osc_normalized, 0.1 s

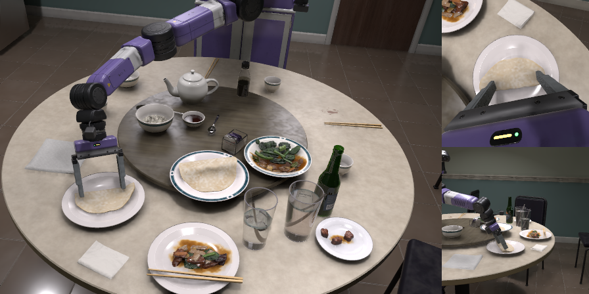R 1013 -327 4, 40 19 -90, 50 -87 4, 104. Camera 1874 44 822, -81 -4 -59, -10 99 6

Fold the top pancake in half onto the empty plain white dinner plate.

[-0.001, -0.005, -0.022, 0.000, 0.000, 0.000, -0.89]
